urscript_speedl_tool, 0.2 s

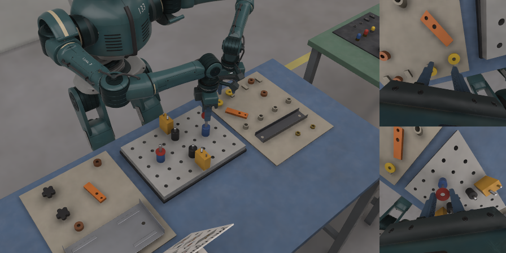R 85 986 1012, 0 100 0, 16 0 -99, 33. L 175 1055 1217, -1 100 0, -99 -1 -15, 44. Base. Camera 1971, 2 72 69, 100 -3 0

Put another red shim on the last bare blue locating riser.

speedl(in_tool([0.007, -0.002, 0.007, 0.00, 0.00, 0.00]), a=5) # right
rq_move(254) # right
speedl(in_tool([0.000, 0.000, 0.000, 0.00, 0.00, 0.00]), a=5) # left
rq_move(153) # left
set_base([0.000, 0.000, 0.00])
